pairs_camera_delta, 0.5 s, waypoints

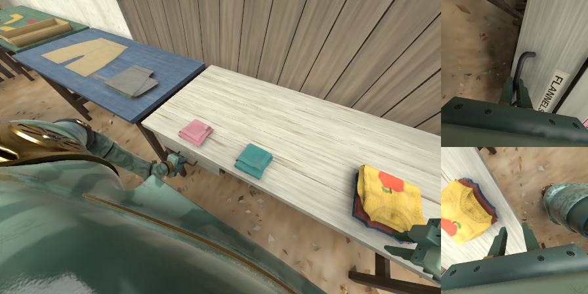R 432 237 361, 7 45 89, -73 63 -26, 32. L -192 74 802, 43 -17 89, 33 -88 -33, 10. Base. Head 32 56. Camera 1374, 0 -56 -83

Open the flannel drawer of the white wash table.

R: position x=+0 y=+0 z=+0 | L: position x=-11 y=+13 z=-10 rotation rx=+0.0 ry=-0.1 rz=+0.5 grip=-9 | base forward=+0 left=+0 turn_left=+0.0
